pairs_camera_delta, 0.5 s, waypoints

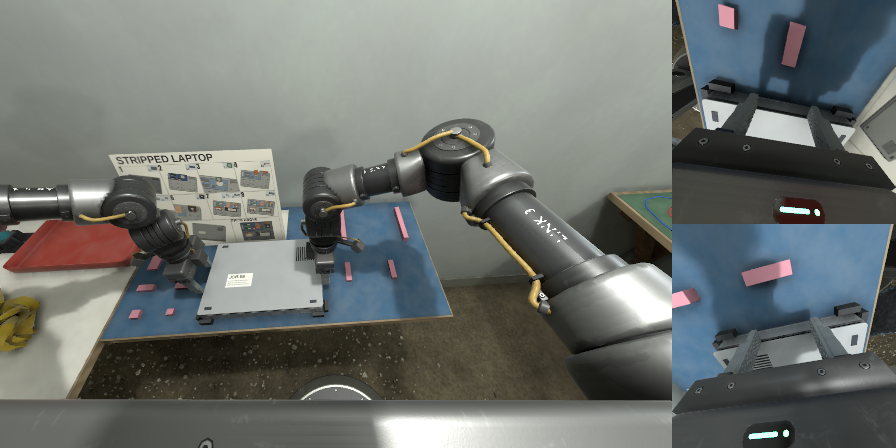R -31 127 667, -2 64 77, 7 77 -64, 70. L -371 146 652, 3 64 77, -7 -77 64, 70. Base. Head 0 50. Camera 640, 0 -64 -77

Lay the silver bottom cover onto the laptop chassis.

R: position x=-9 y=+3 z=+1 rotation rx=+0.1 ry=-1.3 rz=+1.1 grip=-1 | L: position x=+8 y=+1 z=+2 rotation rx=+0.1 ry=+1.2 rz=-1.0 grip=-1 | base forward=+0 left=+0 turn_left=+0.0 | head pan=+0.0 tilt=-0.1
